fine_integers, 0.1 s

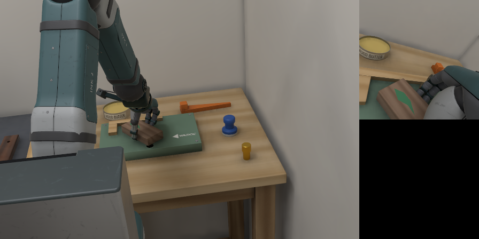R 583 -96 50, 14 21 -97, 85 -53 1, 55, tips 16 10 124, 21 83 125, 4 77 125. Base. Camera -573 -188 700, 88 -1 -48, -6 -99 -9
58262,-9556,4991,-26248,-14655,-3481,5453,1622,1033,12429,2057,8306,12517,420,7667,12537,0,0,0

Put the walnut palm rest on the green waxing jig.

58488,-9319,4976,-25405,-17258,-1592,3935,1622,2033,12347,2064,8164,12563,441,6835,12347,-5,0,-3
